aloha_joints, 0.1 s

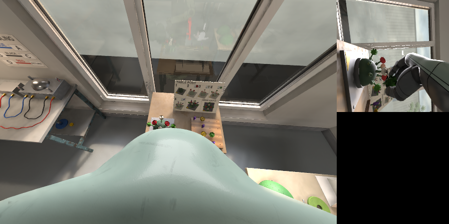R joints -98 -28 100 -82 -109 62, 305 85 128, 68 -60 -43, 72 45 53, 32, tips 19 29 148, 31 80 150, 8 79 149, -14 52 68. Torso joints 764. Base. Camera 96 4 943, 49 3 -87, 6 -100 0
[-1.716, -0.485, 1.741, -1.433, -1.898, 1.084, 0.28, 0.019, 0.029, 0.148, 0.031, 0.080, 0.150, 0.008, 0.079, 0.149, -0.014, 0.052, 0.068, 0.764, 0.000, 0.000, 0.000]

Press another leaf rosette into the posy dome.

[-1.808, -0.522, 1.663, -1.469, -1.861, 1.223, 0.15, 0.023, 0.062, 0.138, 0.029, 0.062, 0.145, 0.007, 0.065, 0.144, -0.014, 0.052, 0.068, 0.764, 0.000, 0.000, 0.000]
